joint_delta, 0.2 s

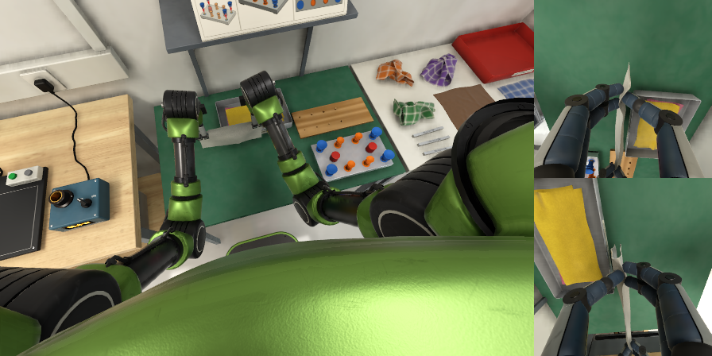R joints -16 13 109 -10 -84 -166, 565 -100 964, -1 0 -100, -100 0 1, 0, tips 0 -7 143, 12 7 144, -12 8 145. L joints -17 13 109 -10 -84 -166, 566 98 963, -1 0 -100, 100 0 -1, 0, tips 0 7 143, 12 -8 145, -12 -8 145. Torso joints 651. Base. Head -15 69. Camera 88 -15 1630, 35 -9 -93, -26 -97 0

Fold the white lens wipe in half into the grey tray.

R499500500499500500500t500509496i500493497m500491497 L501500501501500499501t500490496i500509496m500509496 B500449499
